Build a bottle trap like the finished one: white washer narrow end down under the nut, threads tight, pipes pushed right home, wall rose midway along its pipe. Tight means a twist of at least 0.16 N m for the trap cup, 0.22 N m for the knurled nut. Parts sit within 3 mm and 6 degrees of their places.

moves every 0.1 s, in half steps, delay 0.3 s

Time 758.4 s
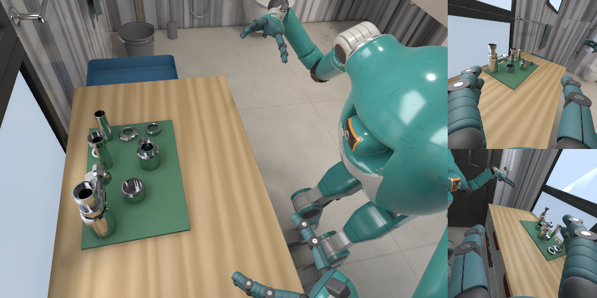C551 R542626454473507404412458522126t500425646i512574647m488574647e610672492 L530627296433516572572488569126t500575645i512426647m488426647e616672272

hold
R500492500e508488505 L500490500e515484484
R502476501499500502500e517464514 L502472501499500502500e536454464
R502460501e521446516 L503456499e546428458
R502454501e517442514 L501452498499500502500e543420466
R500462500e515446510 L500462500e540424476
R498478499e513460509 L498482499501500498500e535444482
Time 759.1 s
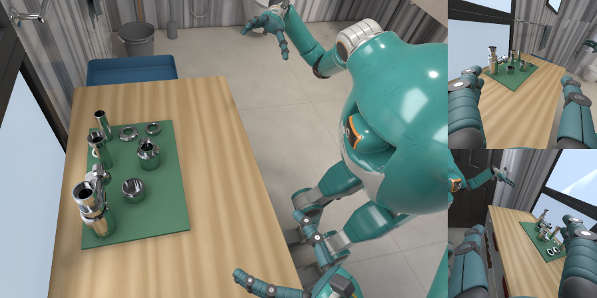C551 R542622454473506404412458522126t500425646i512574647m488574647e612668494 L530622296433516572572489569126t500575645i512426647m488426647e619668268

R498496499501500498500e512478508 L498502499e526468486
L498510499501500498500
hold
L500496500500500500500
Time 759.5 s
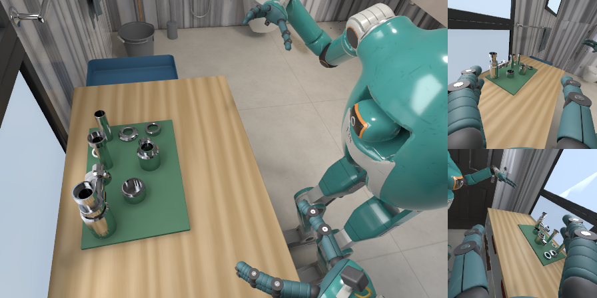C551 R542615454473507404412458522126t500425646i512574647m488574647e616656497 L530616296433516573572489569126t500575645i512426647m488426647e629651261

hold
hold
hold
hold
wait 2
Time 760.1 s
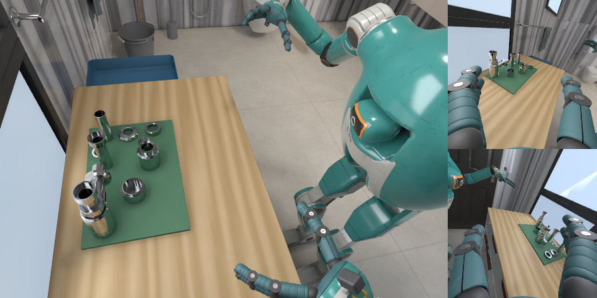C551 R542615454473507404412458522126t500425646i512574647m488574647e616656497 L530616296433516573572488569126t500575645i512426647m488426647e629651261

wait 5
R496502499
R491504499501502498500
R484506495503504499500
R478512493503504499500
R469516492503506499500
R462520489506508499500
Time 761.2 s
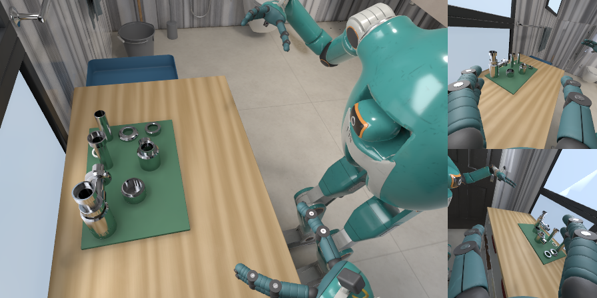C551 R540616453471508404412458523126t500425646i512574647m488574647e615656497 L530616296433516573572489569126t500575645i512426647m488426647e629651261

R457524486507508500500
R450526484507508500500
R443532482509510501500
R438536479511512502500
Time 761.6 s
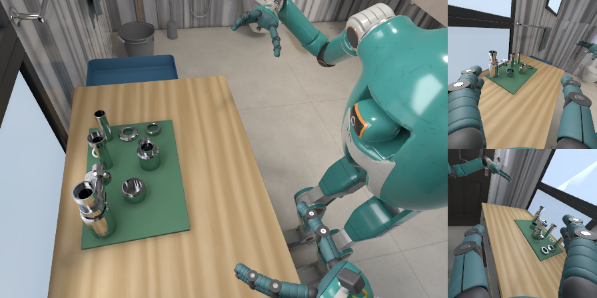C551 R532620451467511406413458526126t500425646i512574647m488574647e612657497 L530616296433516573572488569126t500575645i512426647m488426647e629651261

R436538477513514502500
R431542474517514504500
R429544470519514508500
R425544468521514509500
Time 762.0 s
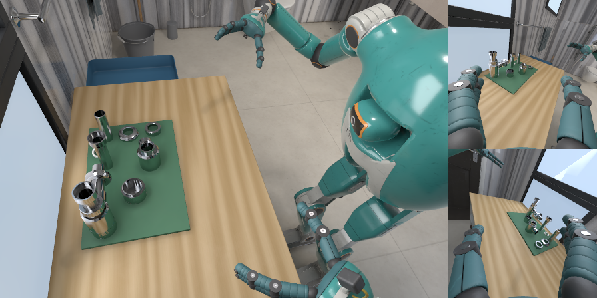C551 R520627447460517410415455529126t500425646i512574647m488574647e607658496 L530616296433516573572488569126t500575645i512426647m488426647e629651261

R425544465522514510500
R426546464525512514500
R424544463530512517500
R425540461532512521500e455494492
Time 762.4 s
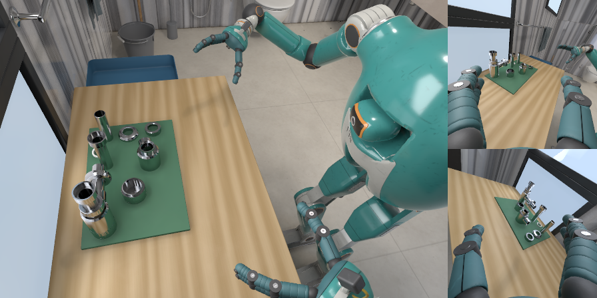C551 R504637441451526417421447530126t500425646i512574647m488574647e598658495 L530616296433516573572489569126t500575645i512426647m488426647e629651261

R427536458533510526500e455492492
R431532455535508530500e453494491
R433526452538506534500e451494487
R438518448538502537500e451490487
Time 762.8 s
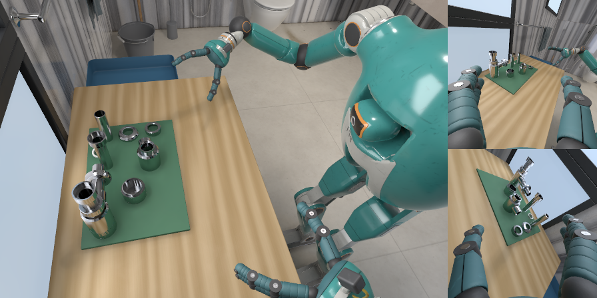C551 R485647431438536430434428521126t500425646i512574647m488574647e586658492 L530616296433516573572489569126t500575645i512426647m488426647e629650261

R444508442539498542500e451486487
R452502438542496546500e452486486
R460496433541492551500e453486484
R470490425543486554500e452482486
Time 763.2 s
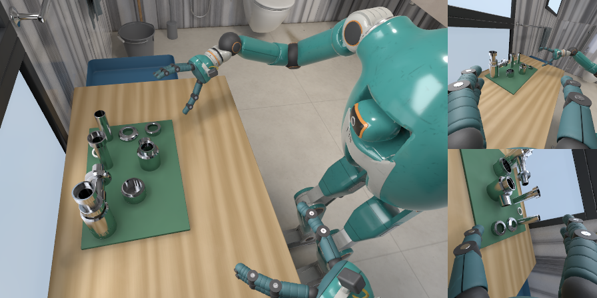C551 R472651421428536440454411502126t500425646i512574647m488574647e578656490 L530616296433516573572489569126t500575645i512426647m488426647e629651261

R480486420544482557500e454480487
R491480418543478559500e455476488
R505474420543474562500e459472493
R516466432543470566500e465464503
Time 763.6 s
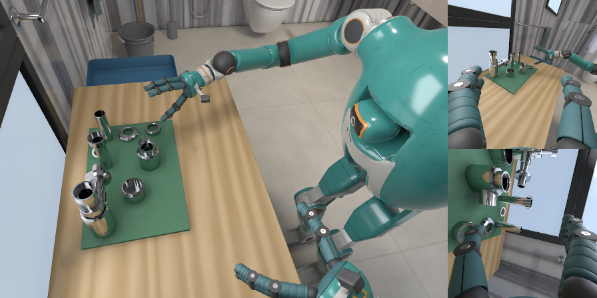C551 R464649403421522443499406466126t500425646i512574647m488574647e564652486 L530616296433516573572488569126t500575645i512426647m488426647e629651261

R527458448539466568500e473456516
R538454463539462568500e478446526
R552460472542458568500e484438532
R563476477547454564500
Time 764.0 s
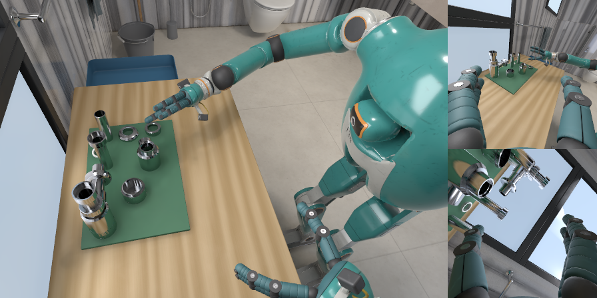C551 R467643389426506433544428446126t500425646i512574647m488574647e558647485 L530616296433516573572489569126t500575645i512426647m488426647e629651261

R571496479552450560500
R576510478555448562500e486440522
R575522480556448565500e483448511
R570530484557446566500e479452503
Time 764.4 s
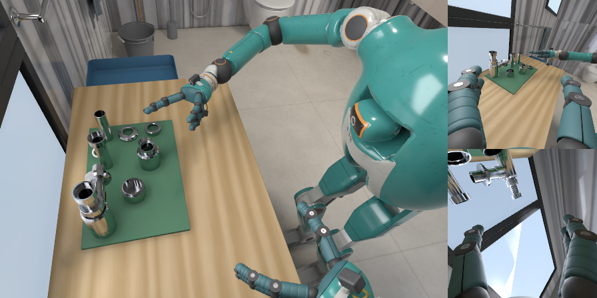C551 R480636382452501412586479453126t500425646i512574647m488574647e554634492 L530616296433516573572489569126t500575645i512426647m488426647e629650261

R563532488558446569500e476452496
R552536498557446570500
R538536508554448571500
R524540522553450565500
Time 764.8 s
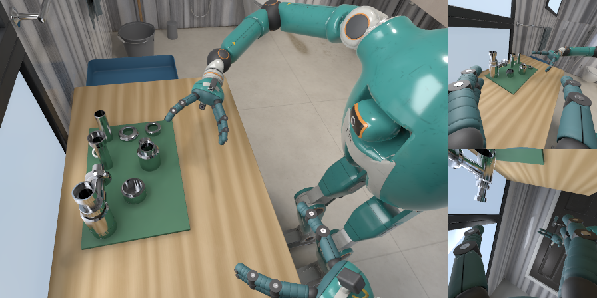C551 R499644378486529405590544500126t500425646i512574647m488574647e549620494 L530616296433516573572488569126t500575645i512426647m488426647e629651261

R509538534553454561500
R493534543553458558500
R482528550551462554500
R474520555549466549500
